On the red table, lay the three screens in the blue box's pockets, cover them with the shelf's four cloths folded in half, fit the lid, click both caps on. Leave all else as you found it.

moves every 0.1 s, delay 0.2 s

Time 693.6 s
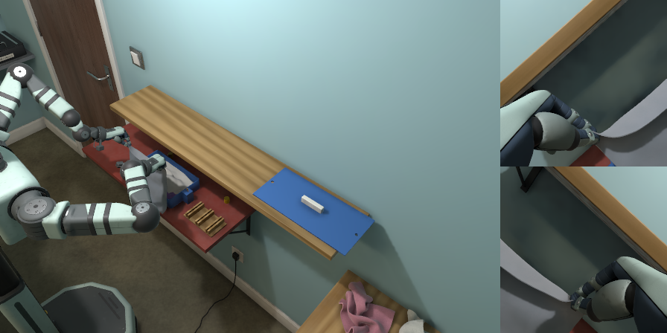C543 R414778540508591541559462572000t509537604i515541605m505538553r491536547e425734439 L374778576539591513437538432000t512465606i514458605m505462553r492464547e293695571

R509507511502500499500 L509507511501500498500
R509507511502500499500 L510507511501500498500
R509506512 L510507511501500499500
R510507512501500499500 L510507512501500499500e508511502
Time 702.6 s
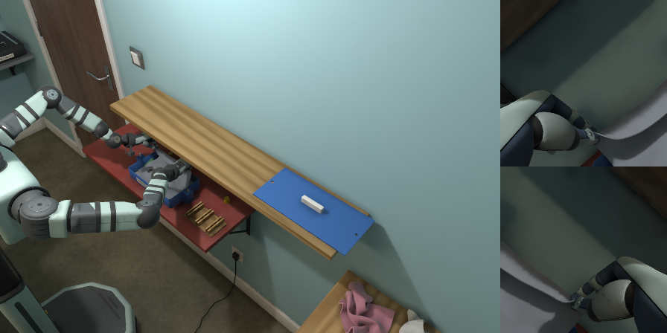C543 R433802562512588546557456569000t509537604i515541605m505538553r491536547e421748453 L394802598544588518439544434000t512465606i514458605m505462553r492464547e309719574

R492504489498500501500 L491504488498500502500
R492505489498500501500 L491504489
R491504489499500502500 L491505488499500501500
R491505489499500502500 L491506488498500502500
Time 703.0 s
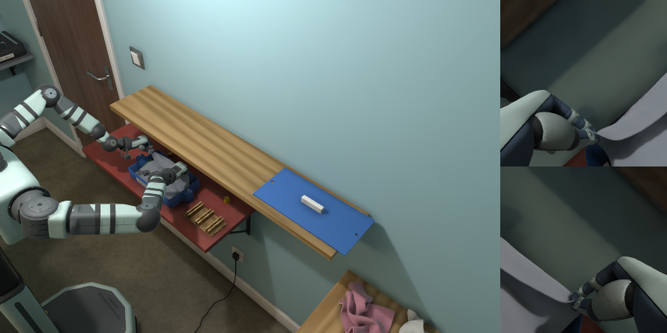C543 R430804557510589544558459570000t509537604i515541605m505538553r491536547e421748450 L390804592542590516438541433000t512465606i514458605m505462553r492464547e307717574

R492505489 L491505489
R491505489498500501500 L491505489499500501500
R491506488 L491506489499500501500
R491506489499500501500 L491506489499500501500
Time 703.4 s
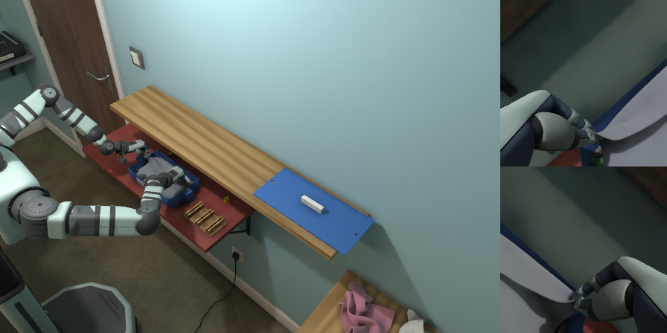C543 R427806552508590542559461571000t509537604i515541605m505538553r491536547e422748447 L387806587540591514437538432000t512465606i514458605m505462553r492464547e307717574

R490506489499500501500 L491506489499500501500
R491505490499500501500e500504493 L491505490499500501500
R492504490e499506495 L491505490
R494503492499500500500 L493503492499500501500
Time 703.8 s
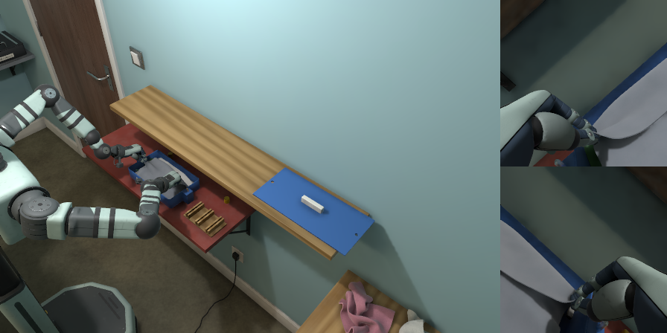C543 R423809548507591540559464572000t509537604i515541605m505538553r491536547e422749444 L383809583539591512436536432000t512465605i514458605m505462553r492464547e307718574

R495502495 L495502494
R496501497
L498501499
R499500499 L499500499
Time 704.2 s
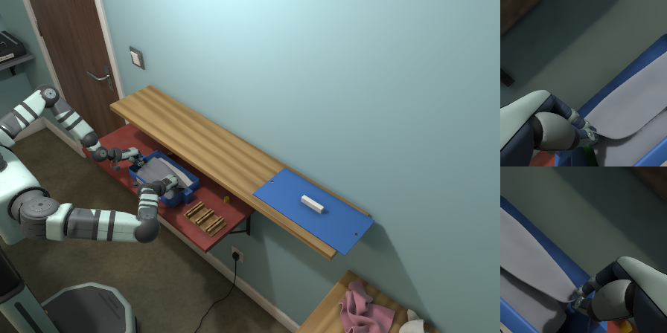C543 R421811544506592539560465572000t509537604i515541605m505538553r491536547e422750442 L381811579537592511436534431000t512465605i514458605m505462553r492464547e306719575

hold
hold
hold
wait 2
R499499499 L498499499
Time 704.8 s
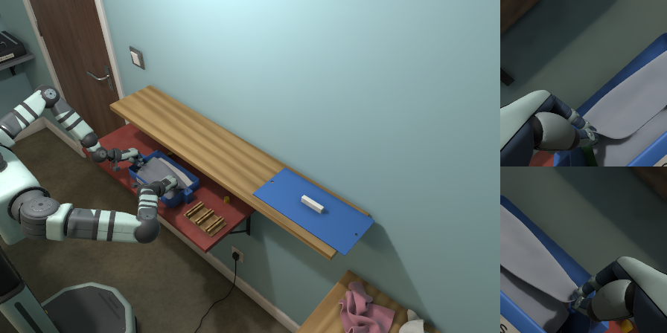C543 R420811544506592539560465572000t509537604i515541605m505538553r491536547e422750442 L380811579537592511436534431000t512465605i514458605m505462553r492464547e306719575

R498499498 L498499498
R497499497 L497499497
R497500496 L496500496
R496500496499500500500 L495500496
R495500496 L495500496
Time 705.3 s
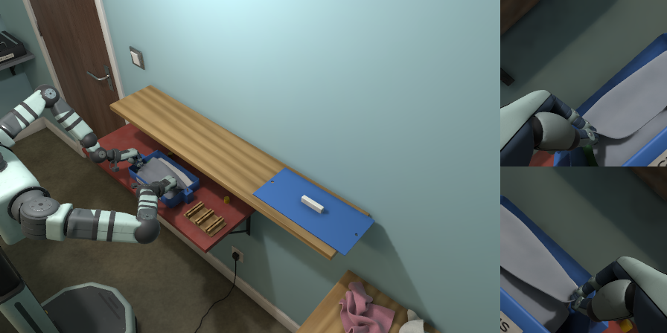C543 R420811543506592539560465572000t509537604i515541605m505538553r491536547e422750441 L380811578537592511436534431000t512465605i514458605m505462553r492464547e306719575

R496499496 L496500496
R496500496 L496500496
R497500497 L496499497
R498499498 L497499498
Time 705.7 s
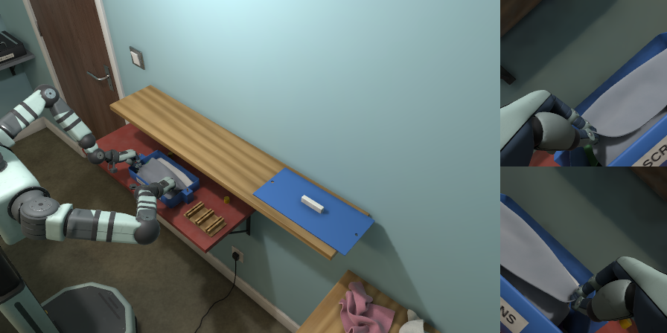C543 R419811542506592539560466573000t509537603i515541605m505538553r491536547e422750440 L378811577537592511436534431000t512465605i514458605m505462553r492464547e306719575

R498499499
hold
hold
hold
R499499499t508530482i506470480
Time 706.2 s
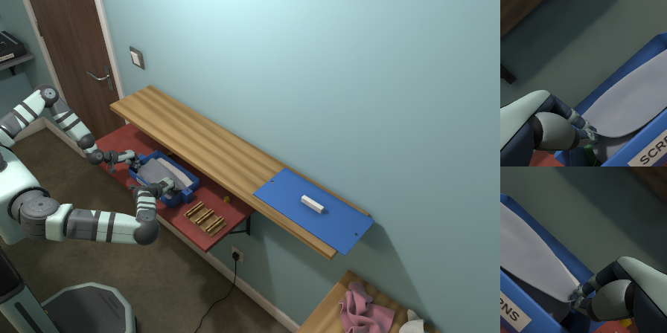C543 R418811541506592539560466573000t509537603i515541605m505538553r491536547e422750440 L377811576537592511436534431000t512465605i514458605m505462553r492464547e306718575

Rt506521489i504478487m500499502r500500501 Lt502488495i502511495m500501502r500500502
Rt504500498i500500498m500499506r500499504 Lt501503499i500495500m500500505r500502505
Rt503482501i498516500r500498507 Lt501515499i499483501m500502507r500501505
Rt504480501i498520500m500500505r500500506 Lt502517499i499482500m500501507r500501505
Rt505480501i498520500m500500505r500499505 Lt501515499i499485499m500501505r500501505
Rt502492500i499509500m500499503 Lt500507499i499494499m500500502
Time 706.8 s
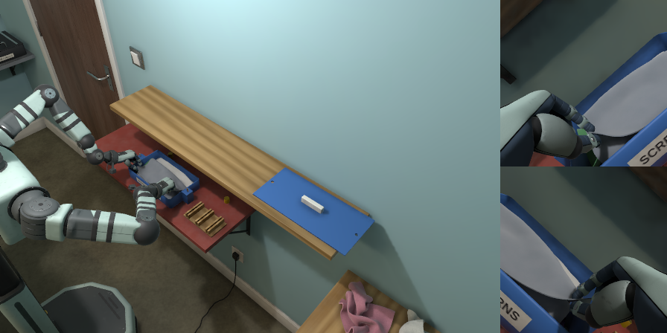C543 R418811541506592539560466573001t510529604i514549605m505537558r492534552e422750440 L377811576537592511436534431004t512472605i514448606m505463559r492465551e306718575

Rt500499500i500501500m500500502 Lt500502500m500500501
Ri500498501 Li500501500
hold
R499498499 L499498499
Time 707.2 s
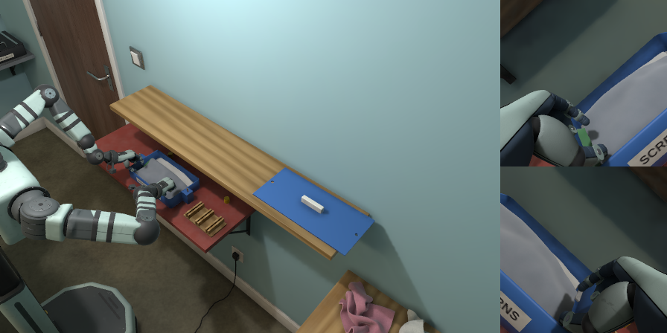C543 R418811541506592538560466573019t513517604i513561605m505536562r492534556e422750440 L377811576537592511436534431019t513483604i513439605m505464562r492466556e306718575

hold
R499498500 L500498500500500499500
R499498500500501501500
hold
R499499499500500500500 L499499499
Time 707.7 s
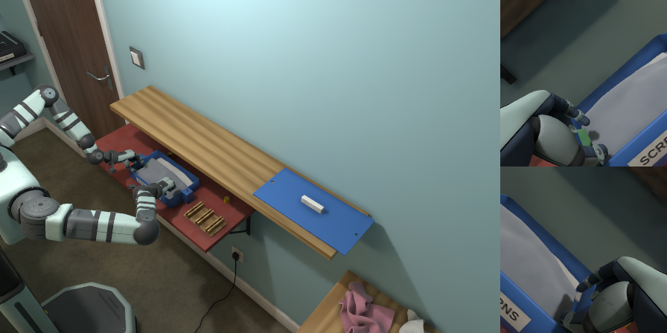C543 R418811541506592538560466573018t513518604i513561606m505537562r492534556e423750440 L378811576538592511436534431018t513482604i513439605m505464562r492466556e306718575

hold
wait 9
L499498500
R498497499 L498497499
R498493499499500501500 L498493498499500501500
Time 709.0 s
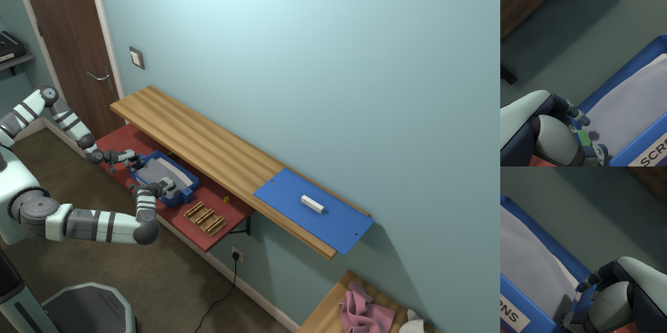C543 R418811541506592538560466572018t513518604i513561606m505537562r492534556e423749440 L378811576538592511436535431018t513482604i513439605m505464562r492466556e306718575

R498489498498500501500 L497489498498500502500
R497483496496500502500 L496483498497500504500
R496477494494500503500 L494478497496499506500
R496473493491501504500e502484509 L493473496494499508500
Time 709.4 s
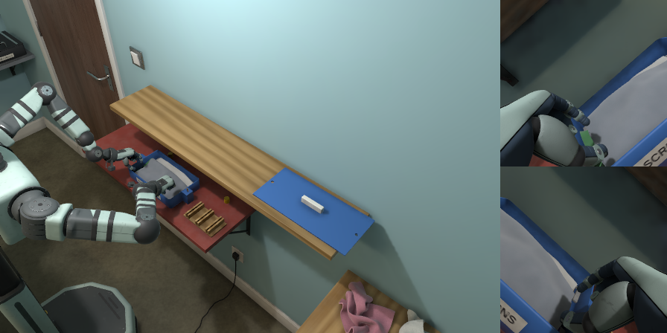C543 R417808540504593536561469573018t513518604i513561606m505537562r492534556e423748439 L377808576536593509435532431018t513482604i513439605m505464562r492466556e304716575

R497473492489502504500 L493473496493499509500e490478497
R499474491488502504500 L493474496493498509500e493479495
R499476492488502503500 L493476497494498509500
R499481494490502503500 L494481498495499508500
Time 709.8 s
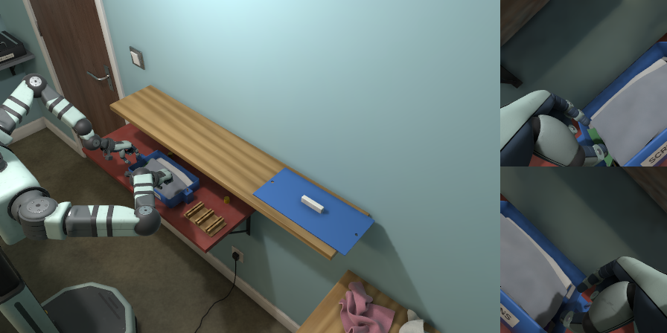C543 R416797537500597524563482575018t513518604i513561606m505537562r492534556e424741442 L374796574525597501434517427018t513482604i513439605m505464562r492466556e299707575

R499486495493502502500 L496486498496499505500
R499492496496501501500 L498492498498499503500
R499495499498500500500 L499496499
hold
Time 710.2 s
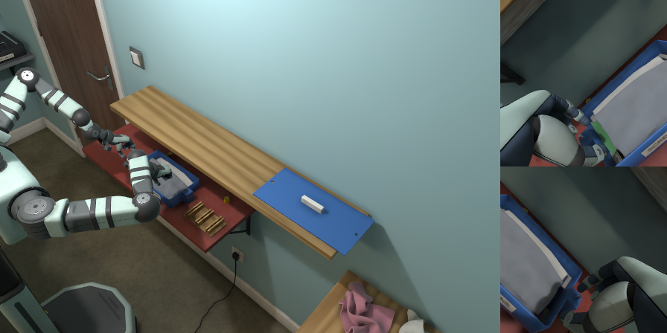C543 R416789534496599512566494575018t513518604i513561606m505537562r492534556e424733448 L372789573515599494434506425018t513482604i513439605m505464562r492466556e297699572

hold
hold
R499499498 L498500499
R500497496 L497500500
R502494491501500499500 L493500501501500500500
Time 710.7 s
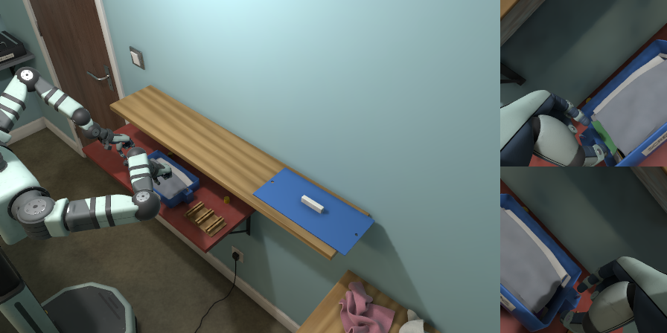C543 R416789534496599510566495575018t513518604i513561606m505537562r492534556e424731449 L372789573515599494434505425018t513482604i513439605m505464562r492466556e297698572

R504490485501500498500 L489500503502500499500
R507484477502501496500 L484500506503500498500
R509480471503501495500e503496470 L479501508503500498500
R511477467503500495500 L476501510503500498500
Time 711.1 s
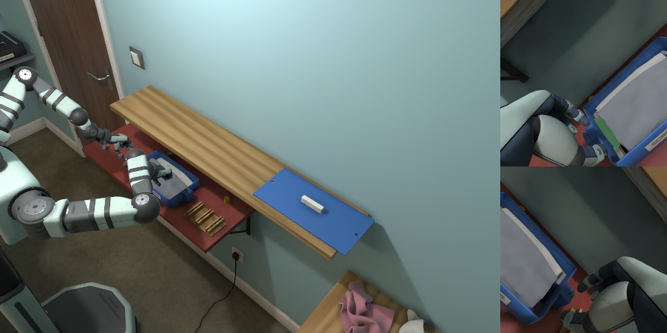C543 R418786529498599512566492575018t513518604i513561606m505537562r492534556e424730445 L368789574515599496434507425018t513482604i513439605m505464562r492466556e295698572

R513475466503500495500 L475501511504500498500
R515473468503500495500 L477501511504500498500
R517472470502500496500 L479502511504500499500
R520470474501500497500 L481502511503500499500
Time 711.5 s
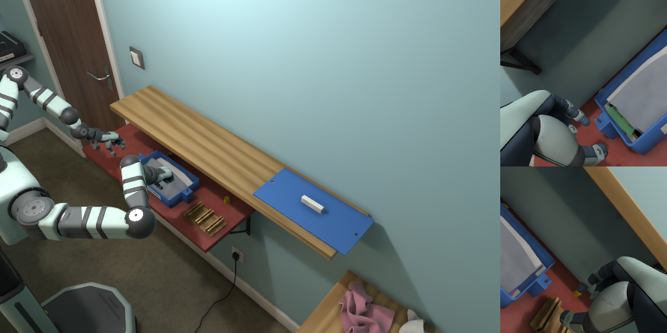C543 R424775515507598517565483574018t513518604i513561606m505537562r492534556e425727429 L358790579518598501434513426018t513482604i513439605m505464562r492466556e285700575

R523468477500501498500 L483501510502499499500
R524467480500501498500 L485501510502499498500
R524467481 L486502510502500499500e477512504
R525467481500500498500 L485502511502500499500e476512503
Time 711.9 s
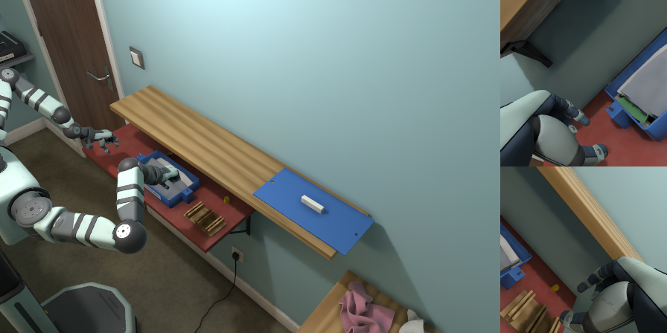C543 R434762504511598518565479573018t513518604i513561606m505537562r492534556e422724414 L351791583520598505435517426018t513482604i513439605m505464562r492466556e274702577

R524467481 L485501510502500498500
R524467480500500498500 L486501510503500499500
R524467481e495490492 L486502510502500499500
R523469482500501499500e495486494 L487501509502500499500
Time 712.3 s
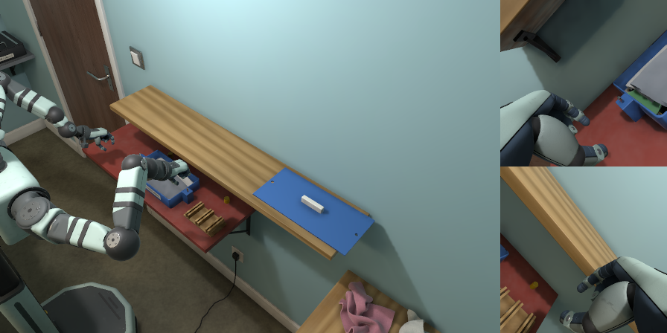C543 R445748496513597518564477573018t513518604i513561606m505537562r492534556e419721407 L345792588522597508435521426018t513482604i513439605m505464562r492466556e264707578

R521471484500501498500e496487497 L487501509502500499500
R516477487e497491498 L490501507502500499500
R511484491e498492500 L492501504
R506490495 L495500502
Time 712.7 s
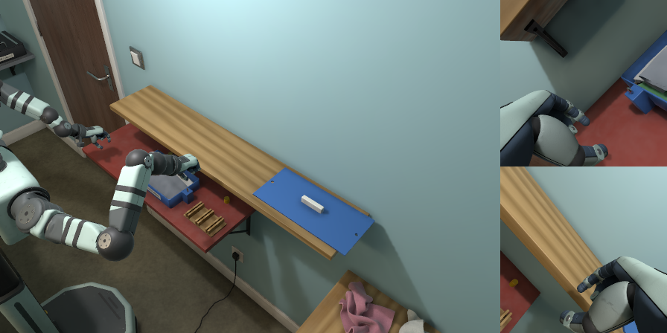C543 R455735489516597519564476573018t513518604i513561606m505537562r492534556e417716403 L340793592523597511436524427018t513482604i513439605m505464562r492466556e255711577

R502495497
hold
hold
R499499499
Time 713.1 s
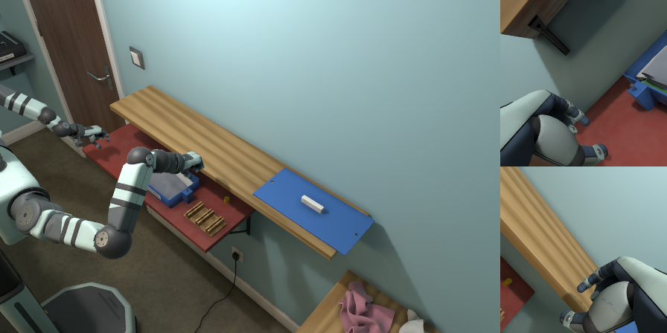C543 R458732487516597518564476573018t513518604i513561606m505537562r492534556e416714403 L338793593523597512436524427018t513482604i513439605m505464562r492466556e251713577

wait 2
B500495500
B501486500
B501477501
B502468501
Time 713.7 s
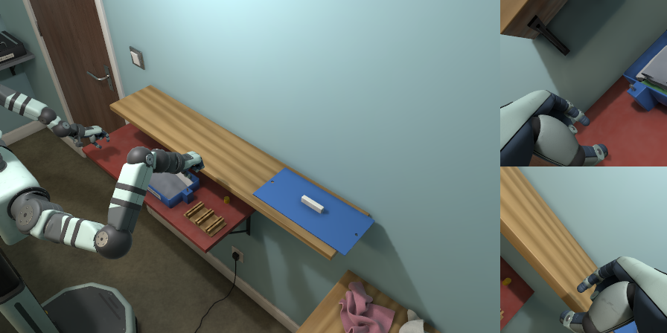C543 R458731486516597518564476573018t513518604i513561606m505537562r492534556e417714403 L339793593524596511436524427018t513482604i513439605m505464562r492466556e252713576

B502459501
B502452501
B502447501
B503442501
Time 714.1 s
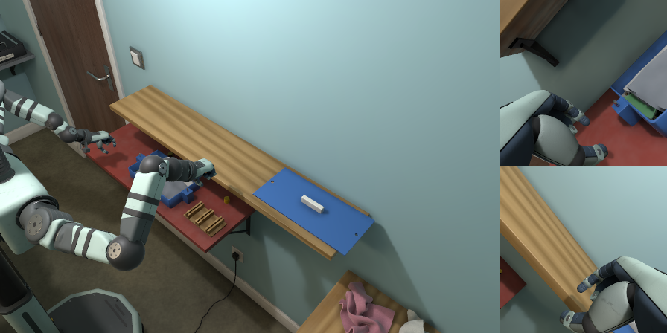C543 R470731477516597518564476573018t513518604i513561606m505537562r492534556e427714394 L350793582523597512436524427018t513482604i513439605m505464562r492466556e262712567

B504438501
B504438501
B503437501
B503438501
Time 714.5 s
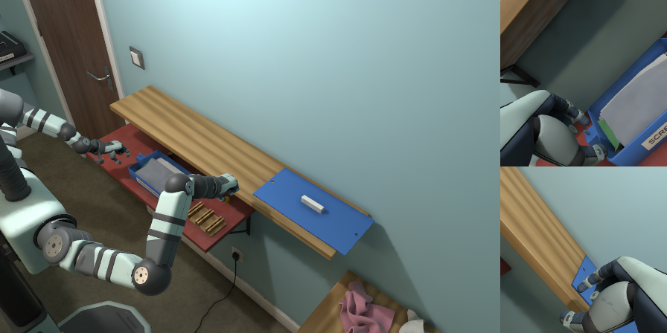C543 R490731460516597519564476573018t513518604i513561606m505537562r492534556e446714378 L369793566523597512436524427018t513482604i513439605m505464562r492466556e280713551

B503441501
B503446501
B502452501
L497500502500500499500 B502459501
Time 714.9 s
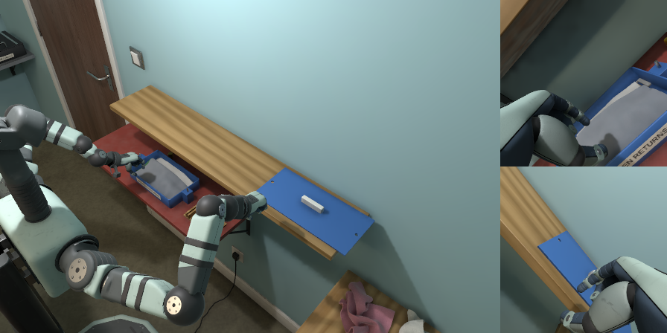C543 R510732442516597519564476573018t513518604i513561606m505537562r492534556e467714361 L390793548523597512436524427018t513482604i513439605m505464562r492466556e300713533

B502467501
R496498501500500499500 B501475501
R497499501 B501484500
hold
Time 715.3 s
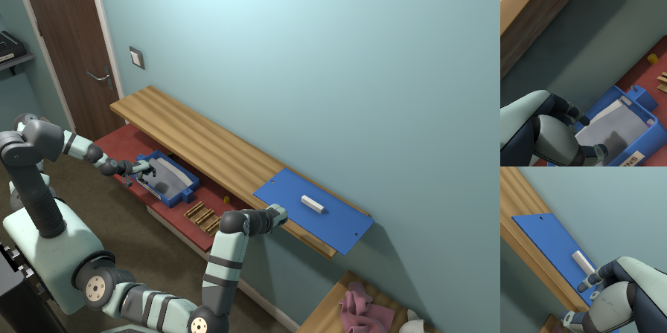C543 R523732432515597519563476574018t513518604i513561606m505537562r492534556e481714349 L402793537524596512437525427018t513482604i513439605m505464562r492466556e313713520

hold
hold
hold
hold
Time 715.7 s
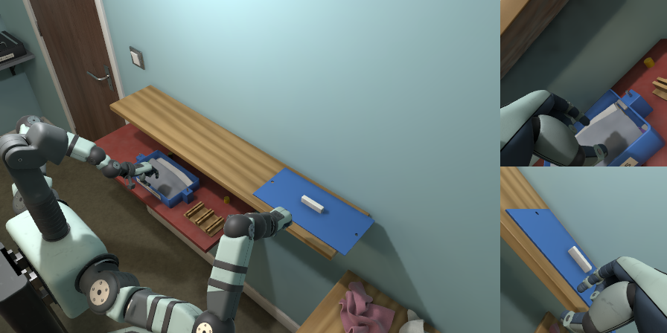C543 R525732431516597519563475573018t513518604i513561606m505537562r492534556e484714346 L404793536524596512437525427018t513482604i513439605m505464562r492466556e316713518

hold
Rt500499500i500501500m500500501
Rt500493501i501508501m499501509r500499504
Rt500483502i500518501m499508527r500501520
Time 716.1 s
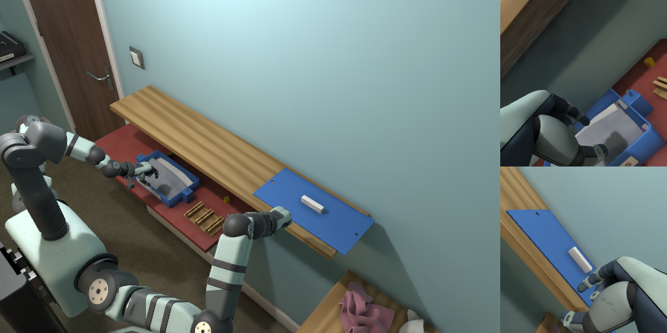C543 R525732430516597519563475573018t513518604i513561606m505537562r492534556e484714346 L404793535524596512437525427018t513482604i513439605m505464562r492466556e316713518

Rt500477500i503523500m498532540r498523542
Rt500479497i502517498m499550532r497546542
Rt500487497i502511497m499545516r497554524
Ri503505498r500532507
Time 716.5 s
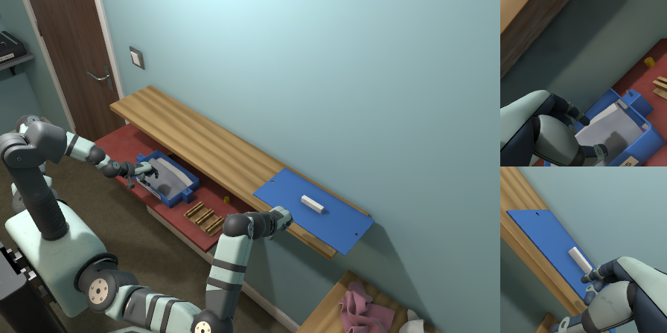C543 R525732431516597519563475573056t513499606i514582606m504553598r490541589e484714346 L404793536524596512437525427018t513482604i513439605m505464562r492466556e317713518

Rr501515498
Ri502504499m500503499r501507499
R499499500t500507501i501499500m500497499r500500499
R500499501t500511501i500495500m500493500r500494499
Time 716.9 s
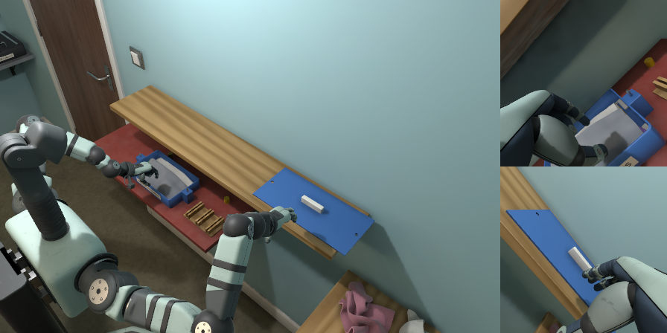C543 R525732431516597519563475573081t512490603i517585605m503589606r489586603e484714346 L404793536524596512437525427018t513482604i513439605m505464562r492466556e317713518

R503499504t500512501i500490500m500490500r500490499
R506499508499500501500t500511500i500490500m500489500r500490500
R511499514498500501500t500511500i500490500m500489500r500490500
R516499520498500501500t500505500i500495500m500489500r500495500
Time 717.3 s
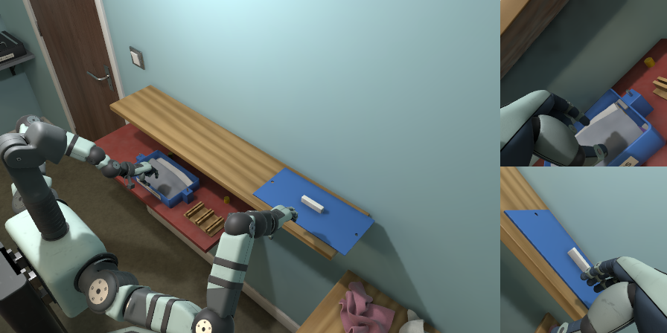C543 R526731432516597519563476574066t513501605i518578605m503581605r490580602e484714347 L404793536524596512437525427018t513482604i513439605m505464562r492466556e317713518

R521499525497500502500t500505500i500496500m500495500r500495500
R523498527497501502500t500503500i500496500m500495500r500495500
R524499528497501502500t500509500i500496500m500499500
R523498528498500502500t500501500i500499500m500499500r500499500
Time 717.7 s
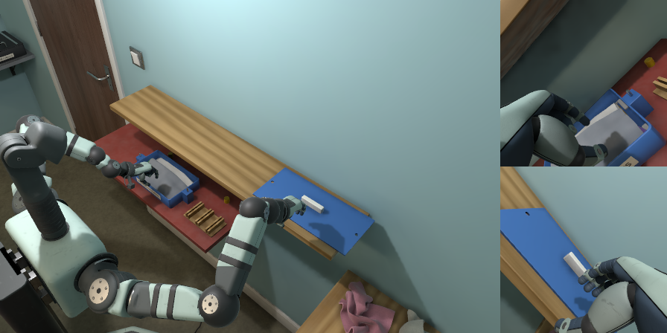C543 R534731442513598515564481574049t513509605i518571605m503570605r490572602e487709358 L404793536524596512437525427018t513482604i513439605m505464562r492466556e317713518

R522499527498500502500t500502500i500498500m500499500r500499500
R522500525497501502500t500497500i500499500
R520502523497501502500
R517504520498500501500
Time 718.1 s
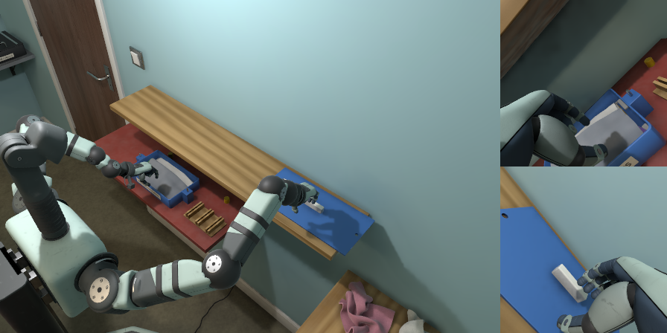C543 R544732454508599510565487575043t513513605i518568605m503568605r490568602e487702376 L404793536524596512437525427018t513482604i513439605m505464562r492466556e316713518

R514506516498500501500
R511507511499501501500
R507507508
R504509503
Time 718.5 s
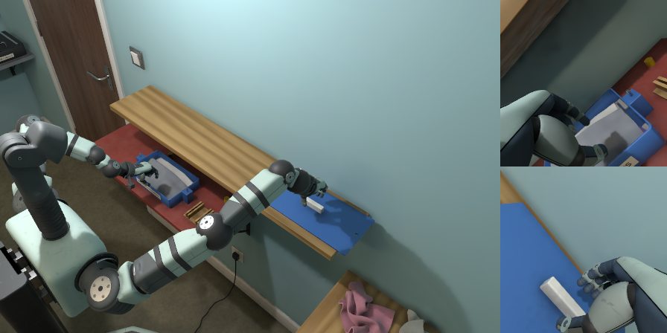C543 R552735463505600506565492575044t513511605i518567605m503568605r490568602e481700401 L404793536524596512437525427018t513482604i513439605m505464562r492466556e316713518

R501511498
R500509497500500500500
R499506498
R498503499e503501496
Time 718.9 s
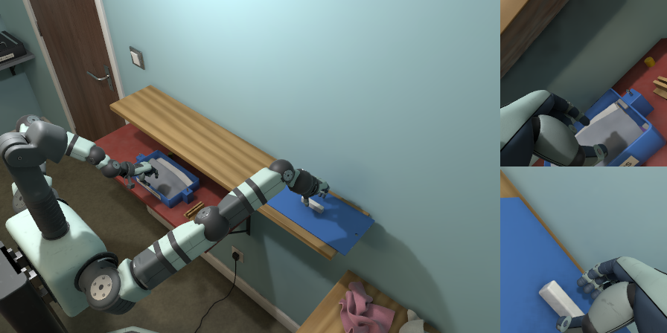C543 R554739465505600506566492575044t513511605i518567605m503568605r490568602e479703409 L404793536524596512437525427018t513482604i513439605m505464562r492466556e316713518

R498501499
hold
hold
hold
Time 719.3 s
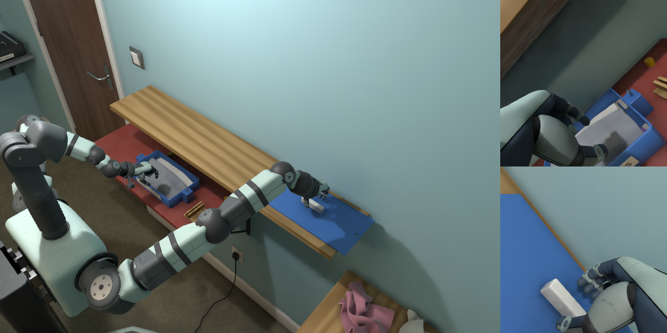C543 R554740465505600506566492575044t513511605i518567605m503568605r490568602e480703408 L404793536524596512437525427018t513482604i513439605m505464562r492466556e316713518

R497501498t500501500i500498500m500498500r500499500
R497502498t500505500i500495500m500495500r500495500
R498504497i500495500m500495500
R498506497t500505500i500496500m500496500r500495500
R497507496t500504500i500497500
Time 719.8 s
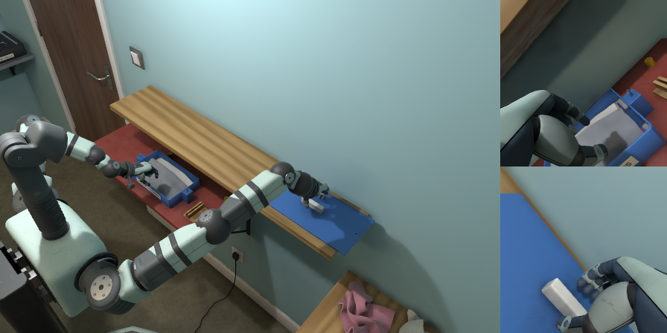C543 R554740465505600506566492575041t513512605i518566605m503566605r490567602e480703407 L404793536524596512437525427018t513482604i513439605m505464562r492466556e316713518

R497506497t501512498i500493499m500496499r500499500
R498504497t500500499i500499500m500499500
Rt500498500i500501500
hold
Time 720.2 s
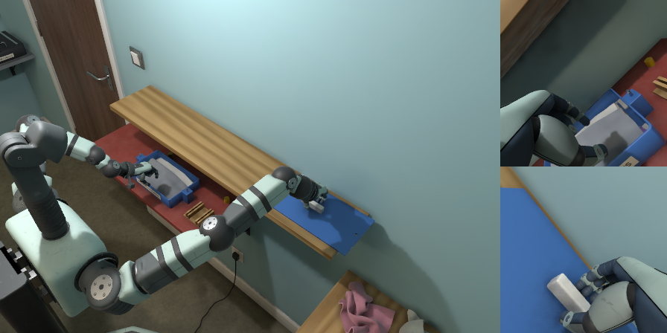C543 R554743464505600506566492575029t513519604i518560605m503561605r490562602e483704403 L404793536524596512437525427018t513482604i513439605m505464562r492466556e316713518

Ri500502500m500501500
hold
R498500498
Rt500501500i500498500m500498500r500498500
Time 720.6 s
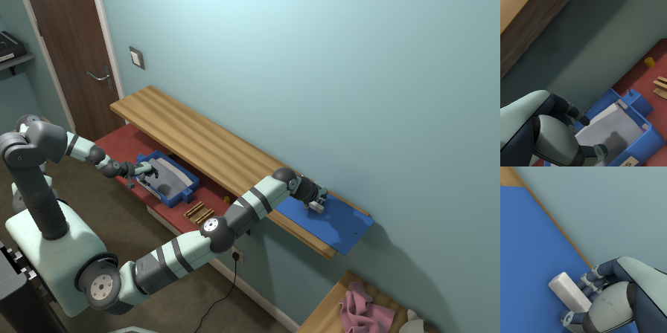C543 R554743464505600506566492575031t513517604i518561605m503562605r490562602e483705402 L404793536524596512437525427018t513482604i513439605m505464562r492466556e316713518

Rt500505500i500495500m500495500r500495500
Rr500495500
Rt500504500i500495500m500495500r500495500
Rt500504500i500495500m500495500r500495500
Rt500504500i500495500m500495500r500495500
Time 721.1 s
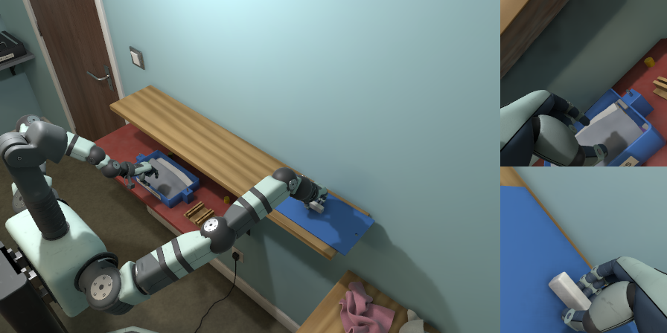C543 R554743464505600506566492575023t513521604i518557605m503557605r490557602e483705402 L404793536524596512437525427018t513482604i513439605m505464562r492466556e316713518

Ri500495500m500495500r500495500
Rt500504500i500495500m500495500r500495500
Rt500504500m500497500r500495500
Rt501511497i500494498m500497499r500498499
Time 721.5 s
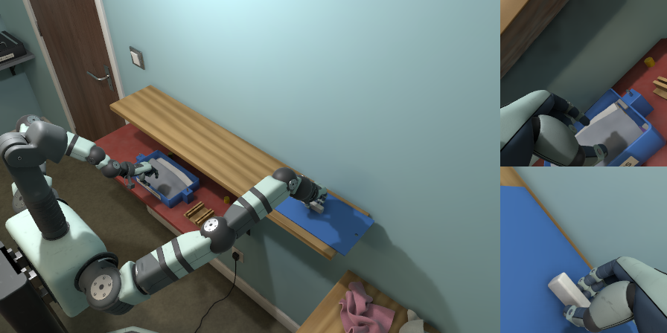C543 R554743464505600506566492575014t513525604i518552606m503552605r490552602e483705402 L404793536524596512437525427018t513482604i513439605m505464562r492466556e316713518

Rt502524491i499488495m500495497r500496498
Rt504532483i499483491m500491495r501494498
Rt504531484i499483492r501495498
Rt504532484i500481491m501490495
Rt503531485i500480492
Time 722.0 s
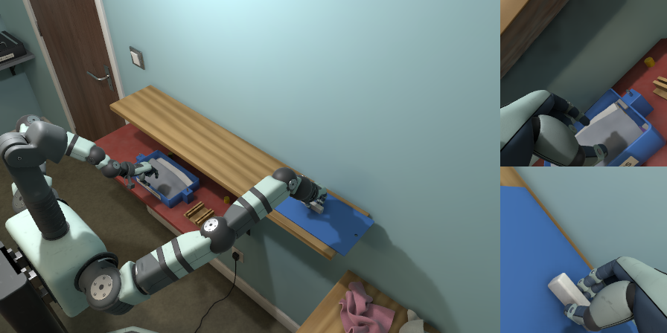C543 R554744464505600506565492575010t513527604i517550605m503550605r489550602e483705402 L404793536524596512437525427018t513482604i513439605m505464562r492466556e316713518

Rm501490496
Rr500497499
hold
hold
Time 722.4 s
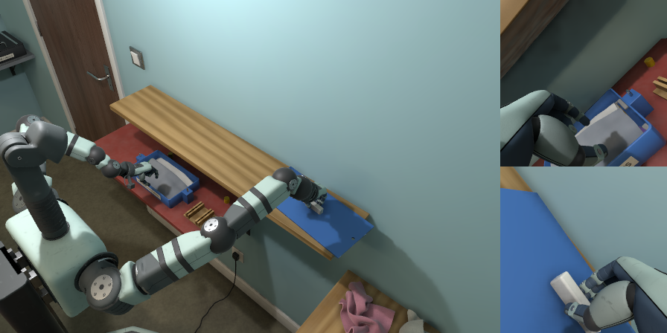C543 R554744464505600506565492575010t513528604i515550605m503550605r490549602e483705402 L404793536524596512437525427018t513482604i513439605m505464562r492466556e316713518

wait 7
R496500498500500499500
Rt501531484i501479490
hold
hold
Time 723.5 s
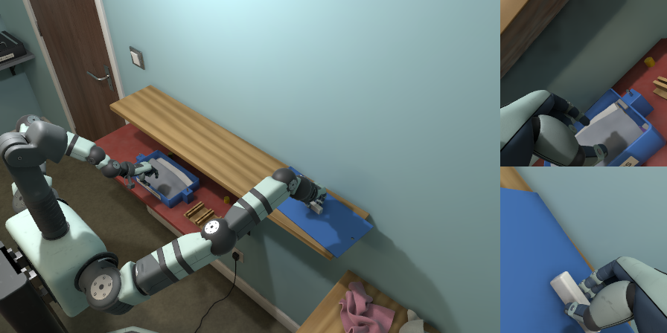C543 R553743464506600506565492575010t514528604i515550606m503550605r490549602e484705401 L404793536524596512437525427018t513482604i513439605m505464562r492466556e316713518

Ri498480491
hold
hold
R498499498
